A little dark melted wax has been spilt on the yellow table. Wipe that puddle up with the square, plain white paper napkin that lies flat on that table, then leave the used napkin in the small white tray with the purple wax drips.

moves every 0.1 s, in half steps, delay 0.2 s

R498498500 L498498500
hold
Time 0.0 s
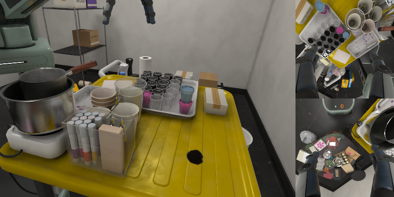C527 R409524323500600500587500549126t500425646i512574647m488574647e390471337 L490512405500600500413500451126t500575645i512426647m488426647e468461412

hold
R500498498 L500498498
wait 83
L493510514500504500500t500496500i500505500m500505500
L485526529500508500500t500488500i500512500m500512500
L476546554500512500500t500488500i500512500m500512500
L469560569500516502500t500490500i500511500m500511500
L463570581500520502500t500493500i500511500m500511500
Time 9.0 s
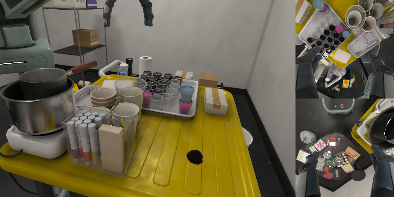C527 R409524323500600500587500549126t500425646i512574647m488574647e390471337 L488514408500600500411500454115t500567646i512435647m488435647e467463414

L462576587500522502500t500494500i500511500m500511500
L461580589500522502500t500495500i500511500m500511500
L462582587500522502500t500494500i500511500m500511500
L463586583500524502500t500493500i500511500m500511500
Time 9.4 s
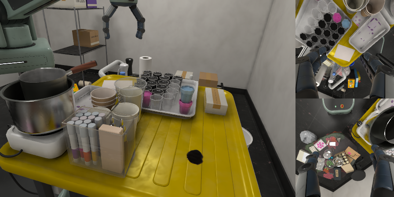C527 R409524323500600500587500549126t500425646i512574647m488574647e390471337 L482529424499600500406499466090t500557646i512449647m488449647e459476428

L466590576500524502500t500492500i500511500m500511500
L469596567500522502500t500491500i500511500m500511500
L473598558500522502500t500491500i500505500m500505500
L477594549500520502500t500491500i500505500m500505500
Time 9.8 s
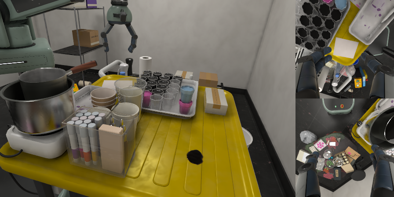C527 R409524323500600500587500549126t500425646i512574647m488574647e390471337 L476544437498600499402498479069t500548646i512462647m488462647e453489439

L482588540500518502500t500491500
L485570529500514500500t500498499i500503499m500503499
L489550518500510500500t500489498i500510498m500510498
L494528509t500496499i500503499m500503499
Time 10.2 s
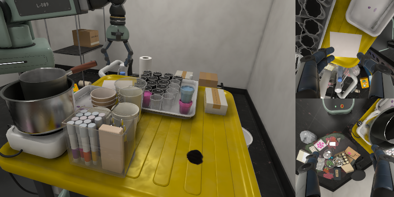C527 R409524323500600500587500549126t500425646i512574647m488574647e390471337 L473560445496600499401496490054t500538646i512467647m488467647e450502445

Lt500488498i500507499m500507499
Lt500501501i500495501m500495501
hold
hold
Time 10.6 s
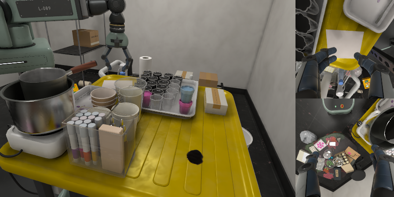C527 R409524323500600500587500549126t500425646i512574647m488574647e390471337 L472564446496600500400496492040t500530644i512473646m488473646e449505446

hold
L500496498
hold
L500494498
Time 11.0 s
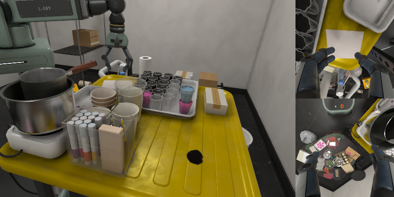C527 R409524323500600500587500549126t500425646i512574647m488574647e390471337 L472564446497600500400496492049t500534646i512467647m488467647e449504446

L498496498
hold
hold
hold
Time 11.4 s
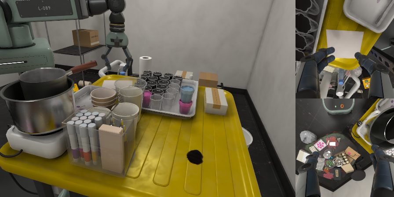C527 R409524323500600500587500549126t500425646i512574647m488574647e390471337 L472563446496600500400496492049t500534646i512467647m488467647e449504446

hold
hold
hold
hold
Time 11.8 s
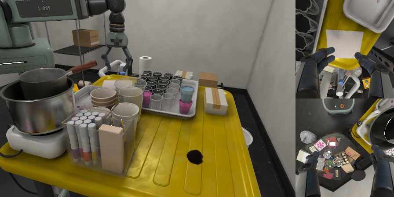C527 R409524323500600500587500549126t500425646i512574647m488574647e390471337 L472563446497600500400496492049t500534646i512467647m488467647e449504446

hold
hold
L500514498
L498534498
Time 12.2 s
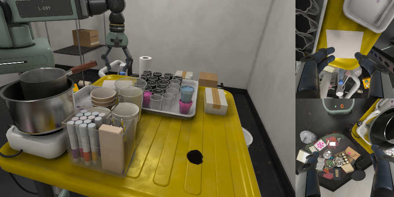C527 R409524323500600500587500549126t500425646i512574647m488574647e390471337 L472563446496600500400496492049t500534646i512467647m488467647e449504446

L498556498
L498568498500500502500
L498564498
L498554498
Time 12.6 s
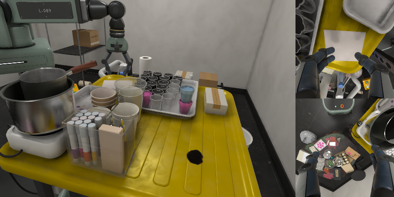C527 R409524323500600500587500549126t500425646i512574647m488574647e390471337 L472570446496600500400496492050t500534646i512467647m488467647e449508446

L498540498
L498528500
L498516500
hold
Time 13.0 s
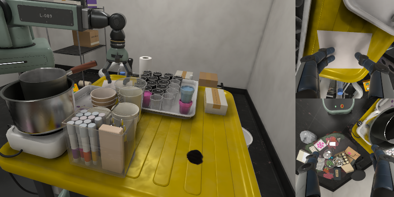C527 R409524323500600500587500549126t500425646i512574647m488574647e390471337 L472580446495600500400495492050t500534646i512467647m488467647e449517446

hold
hold
hold
Li500499501m500499501
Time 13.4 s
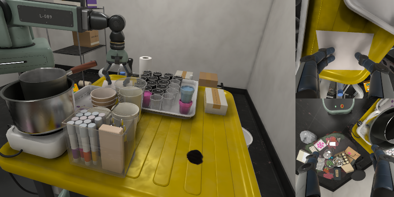C527 R409524323500600500587500549126t500425646i512574647m488574647e390471337 L472580446496600500400496493049t500534646i512468646m488468646e449517446

Lt500495500i500504501m500504501
hold
Lt500495500i500505500m500505500
Lt500494500i500505500m500505500
